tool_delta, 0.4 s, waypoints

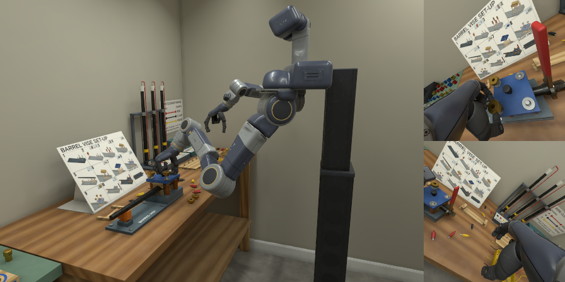R 17 225 1397, 0 100 1, -93 0 37, 69, tips 15 5 125, 24 89 126, 6 89 126, -10 40 66, -21 39 59. L -199 376 1125, 0 100 0, 100 0 -4, 14, tips 17 -26 107, 18 -65 108, 7 -45 63, -10 -43 56, -22 -41 51. Base. Camera 501, 0 20 98, 100 2 0

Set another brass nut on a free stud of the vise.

R500501500t500500500i500500500m500500500r500500500l500500500 L499499507501500506486t500491496i502512495r500501500l500500500 B500500500
